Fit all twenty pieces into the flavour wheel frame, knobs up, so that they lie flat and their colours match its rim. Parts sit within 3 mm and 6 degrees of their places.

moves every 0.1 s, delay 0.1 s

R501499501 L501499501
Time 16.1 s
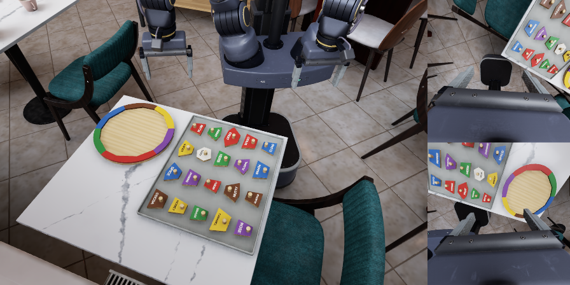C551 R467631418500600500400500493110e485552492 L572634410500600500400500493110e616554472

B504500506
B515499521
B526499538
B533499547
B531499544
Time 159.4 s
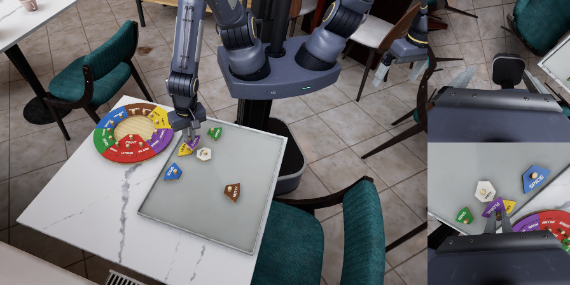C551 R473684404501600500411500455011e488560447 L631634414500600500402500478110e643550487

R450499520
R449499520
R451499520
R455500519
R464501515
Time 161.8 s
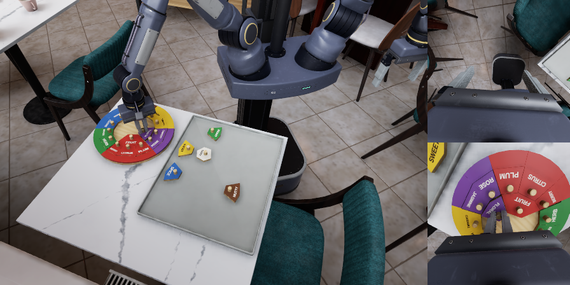C551 R436693419500600500411500455011e472570447 L631634414500600500402500478110e643550487

R501502500
hold
hold
hold
R500499501500501500513
hold
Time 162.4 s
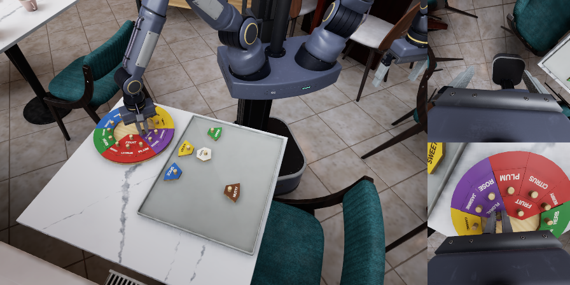C551 R436693419500600500411500455011e472571446 L631634414500600500402500478110e643550487

hold
R501499501
hold
hold
R501491501
R502484501
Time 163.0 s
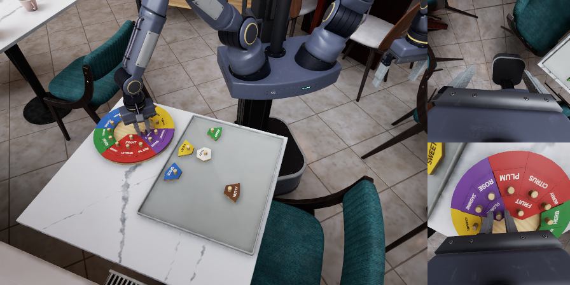C551 R436693419500600500410500456024e472571446 L631634414500600500402500478110e643550487

R507482499
R515485495500500500508
R528491490
R538496486
R544498484
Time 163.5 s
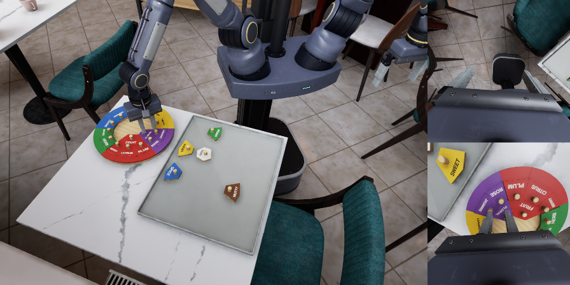C551 R447687414500600500410500456032e479565448 L631634414500600500402500478110e643550487

R545498483
R546499483
R543500484
R540500486
R534501488
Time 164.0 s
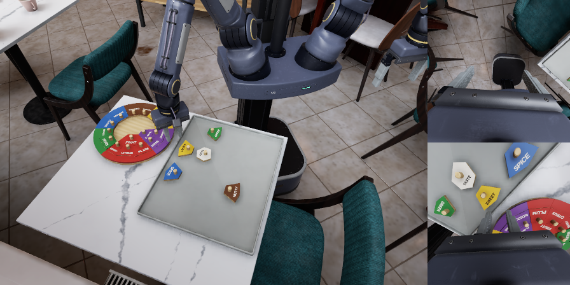C551 R467686406500600500410500456032e486562445 L631634414500600500402500478110e643550487

R525502491
R516504495
R508504498
R504503500
hold
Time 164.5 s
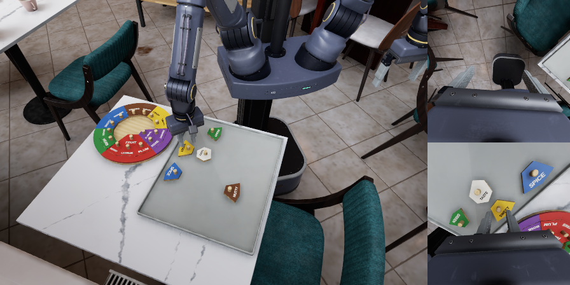C551 R477689402500600500410500456032e490563440 L631634414500600500402500478110e643550487

hold
hold
R500506499
R500512499
R500513499
R500510500
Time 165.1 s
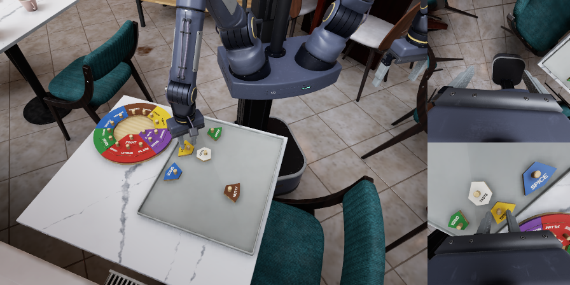C551 R477691402500600500410500456032e489564438 L631634414500600500402500478110e643550487

R500507501
R500504501500500500476
hold
R500501501
hold
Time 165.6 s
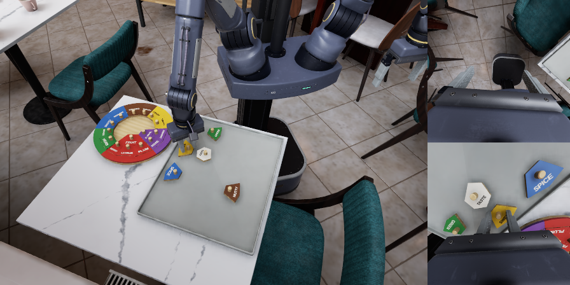C551 R477695401500600500410500456027e488567435 L631634414500600500402500478110e643550487

hold
hold
hold
R501492501500500500497
R500484501500500500497
R498476502499503501497
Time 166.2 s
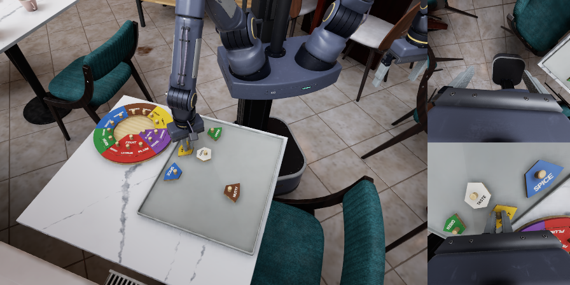C551 R477693401500600500410500456011e489565437 L631634414500600500402500478110e643550487

R495474505500508500504
R489479508500518500500
R483488511500527500500
R479494514500533500500
R477498516500535500500
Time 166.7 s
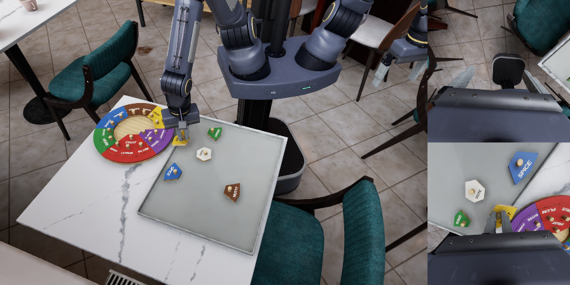C551 R472684405500600500401500485011e490560445 L631634414500600500402500478110e643550487

R477499515500535500500
R477500516500536500500
R478500516500536500500
R477499516500536500500e500501496
R477499515500536500500e500502495
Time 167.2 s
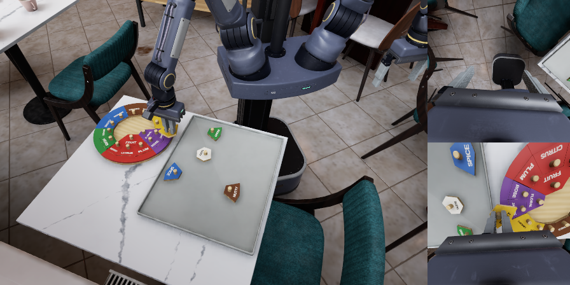C551 R459684413500600500412500548011e489560445 L631634414500600500402500478110e643550487

R478499515500536501500
R477500516500536501500
R477499516500535500500
R477499516500536500500
R478499515500536500500
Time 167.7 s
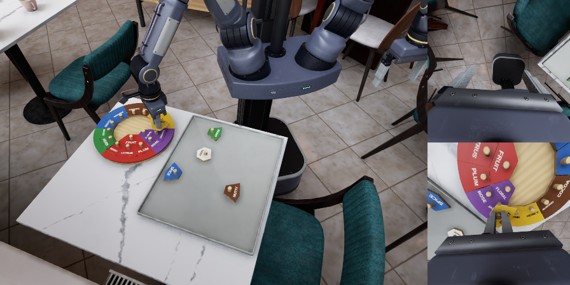C551 R447684421500600500461500592011e487562443 L631634414500600500402500478110e643550487

R479499515500534500500
R480500514500531500500
R483501512500526500500
R487503509500520501500
R492508506500514500500
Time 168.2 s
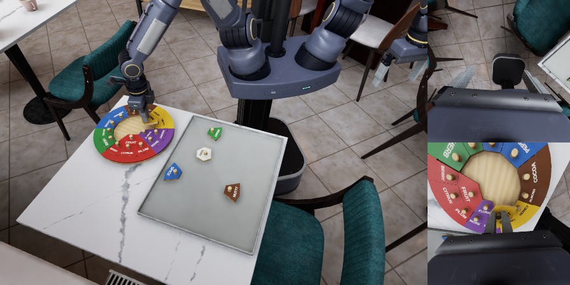C551 R437684428500600500516500599011e485565440 L631634414500600500402500478110e643550487

R496513504500508500500
R498512502
R500510502499501501500
hold
R501501501500500500500
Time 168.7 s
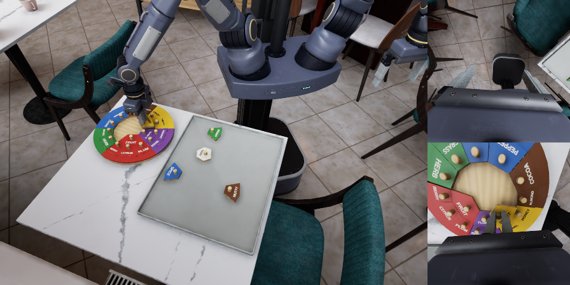C551 R435690429500600500527500596011e482569438 L631634414500600500402500478110e643550487

hold
hold
hold
hold
R500501501
R500502502
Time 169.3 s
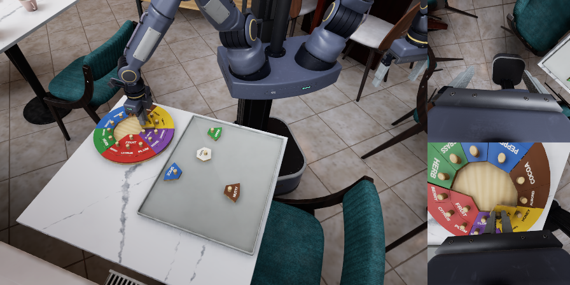C551 R435690429500600500527500596011e482569437 L631634414500600500402500478110e643550487

R500504502
R501504501
R502504500
R502504500
R502503501
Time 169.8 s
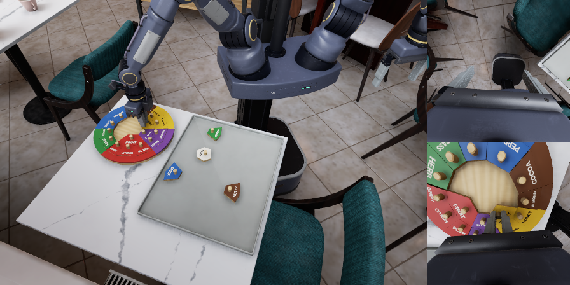C551 R435693429500600500527500596011e480571436 L631634414500600500402500478110e643550487

hold
hold
hold
hold
R500500501500500500513
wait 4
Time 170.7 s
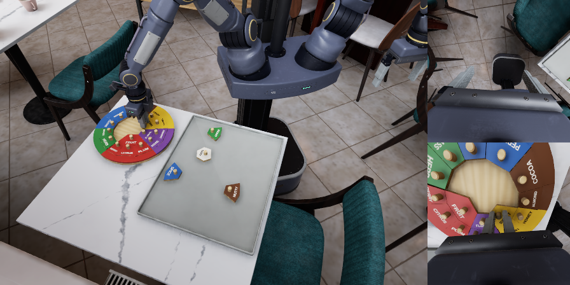C551 R435694429500600500527500596024e480571436 L631634414500600500402500478110e643550487

hold
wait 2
R501491501
R502483500
R507481496
R513485490500500500508
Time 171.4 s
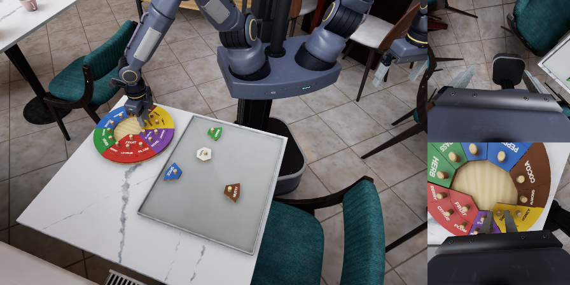C551 R436689428500600500527500596024e483568438 L631634414500600500402500478110e643550487

R524491480
R533496472
R539499468
R539500468
R540499467
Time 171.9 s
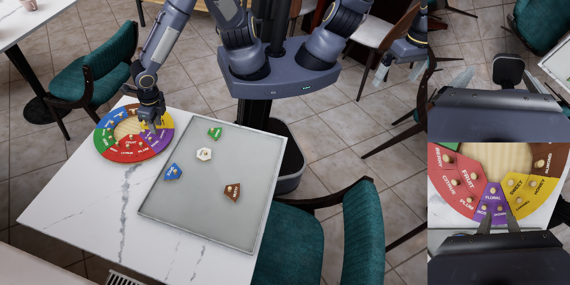C551 R453687413500600500527500596032e494565434 L631634414500600500402500478110e643550487

R540499467
R540499466
R539499466
R539499466
R540499466
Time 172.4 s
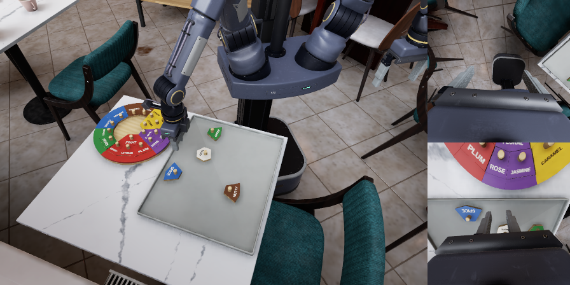C551 R473686395500600500527500596032e508565428 L631634414500600500402500478110e643550487

R540499467
R539499467
R540499466
R540500466
R539500467
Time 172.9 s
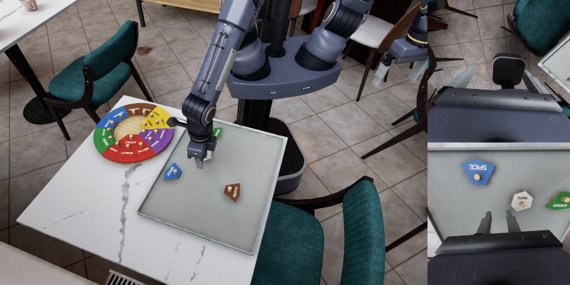C551 R494686377500600500527500596032e523570421 L631634414500600500402500478110e643550487

R538499468
R533499472
R528501477
R520503483
R513504489
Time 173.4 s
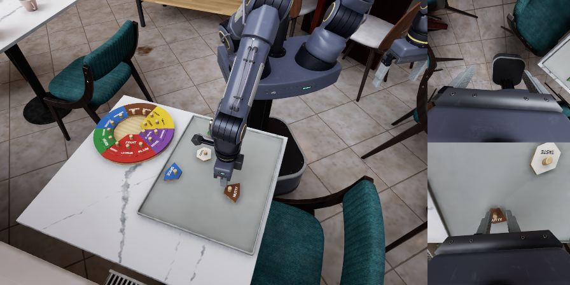C551 R509687363500600500527500596032e532575417 L632634414500600500402500478110e643550487

R507504495
R503503498
hold
hold
hold
R500506500
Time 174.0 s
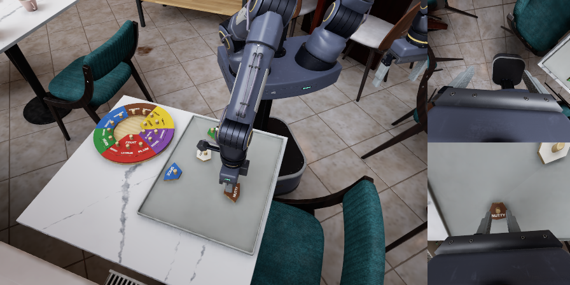C551 R512689360500600500527500596032e534578415 L631634414500600500402500478110e643550487

R500512499
R500513499
R500510499
R500507500
R500504501500500500476e503505497
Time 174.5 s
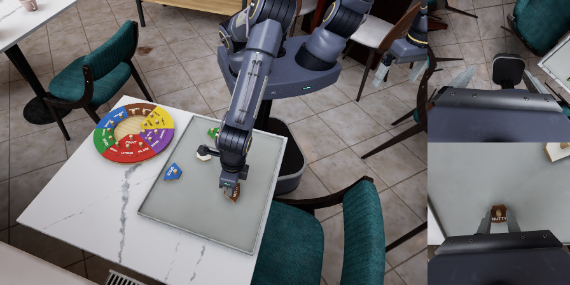C551 R512694360500600500527500596032e534582413 L631634414500600500402500478110e643550487

R500502501e503504498
Re502502499
hold
hold
hold
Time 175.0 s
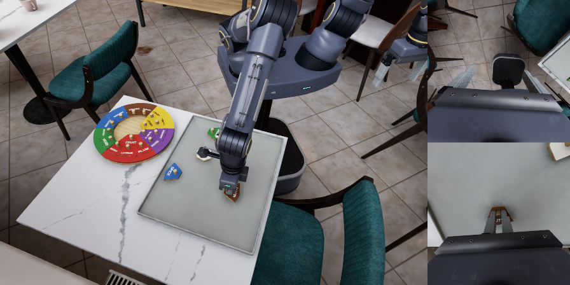C551 R512695360500600500527500596011e535582412 L631634414500600500402500478110e643550487

R500492501500500500496
R499484501500499500504
R495476505500497500500
R489473510500494500500
R477479520500486500500
